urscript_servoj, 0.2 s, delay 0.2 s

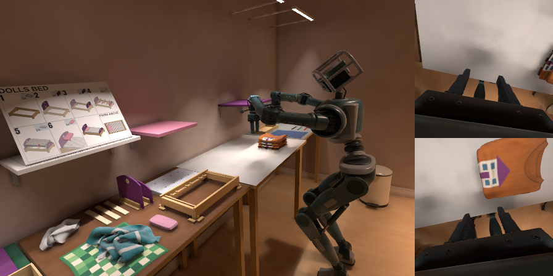R joints 101 30 -83 96 -78 101 -112, 450 -100 1007, -1 0 -100, -1 -100 0, 60. L joints 103 42 -87 93 101 -102 53, 479 201 1009, -1 0 -100, 0 -100 0, 60. Torso joints 322. Base. Camera -183 1573 1362, 60 -76 -25, -80 -60 -7
servoj([1.7687, 0.5167, -1.4544, 1.6735, -1.3660, 1.7646, -1.9485]) # right
rq_move(116) # right
servoj([1.8039, 0.7338, -1.5162, 1.6282, 1.7622, -1.7755, 0.9234]) # left
rq_move(115) # left
set_torso([0.322])
set_base([0.000, 0.000, 0.0000])

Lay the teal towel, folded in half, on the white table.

servoj([1.8036, 0.7348, -1.5161, 1.6285, 1.7622, -1.7752, 0.9227]) # left
set_base([0.000, 0.056, 0.0008])
